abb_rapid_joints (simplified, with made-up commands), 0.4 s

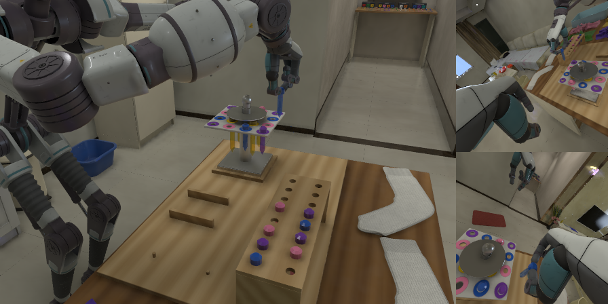R joints 111 17 -67 76 90 -71 -21, 822 130 279, 1 2 -100, 24 97 3, 7, tips 24 38 133, 27 74 135, 9 56 79. L joints 84 78 -32 105 90 -77 -2, 672 483 347, 1 0 -100, -91 42 0, 17, tips 22 -32 153, 23 -85 155, 9 -54 93. Torso joints 410. Base. Camera 1095 -751 571, -39 80 -45, 90 44 -1
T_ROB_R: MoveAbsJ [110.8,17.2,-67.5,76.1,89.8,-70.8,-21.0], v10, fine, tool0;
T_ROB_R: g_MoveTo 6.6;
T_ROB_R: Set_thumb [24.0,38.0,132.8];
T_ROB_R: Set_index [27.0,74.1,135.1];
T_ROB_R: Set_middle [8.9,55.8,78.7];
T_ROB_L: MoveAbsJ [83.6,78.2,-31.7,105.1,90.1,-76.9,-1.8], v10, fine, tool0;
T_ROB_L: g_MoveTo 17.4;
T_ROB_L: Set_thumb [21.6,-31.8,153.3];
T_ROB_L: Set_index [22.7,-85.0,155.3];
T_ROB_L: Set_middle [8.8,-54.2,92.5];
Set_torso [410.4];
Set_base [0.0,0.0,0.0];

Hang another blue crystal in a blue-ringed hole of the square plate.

T_ROB_R: MoveAbsJ [109.4,10.3,-67.3,72.3,95.6,-74.4,-35.2], v300, fine, tool0;
T_ROB_R: g_MoveTo 0.0;
T_ROB_R: Set_thumb [24.9,43.6,130.6];
T_ROB_R: Set_index [28.0,68.5,132.3];
T_ROB_R: Set_middle [8.9,55.9,78.6];
T_ROB_L: MoveAbsJ [83.6,78.1,-31.7,105.2,90.0,-76.9,-1.6], v10, fine, tool0;
T_ROB_L: g_MoveTo 16.8;
T_ROB_L: Set_thumb [21.7,-31.9,153.3];
T_ROB_L: Set_index [22.7,-84.9,155.2];
T_ROB_L: Set_middle [8.8,-54.3,92.7];
Set_base [0.1,0.0,0.0];
